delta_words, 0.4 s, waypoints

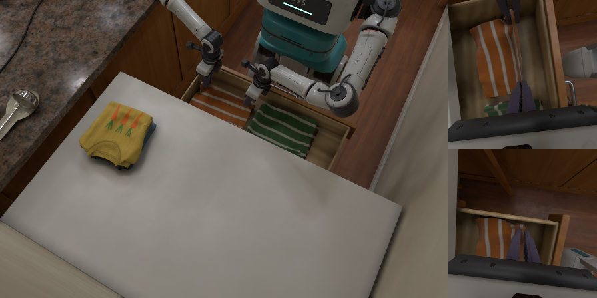R -74 1377 970, -11 99 1, 49 5 87, 10. L 89 1378 879, -24 97 8, 48 4 88, 4. Base. Camera 2121, 0 90 44, 100 0 0

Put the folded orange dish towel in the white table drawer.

R right 6 down 18 away 10 tipaway 1 close 5 L right 5 down 18 away 11 tipaway 0 open 2 B500500500
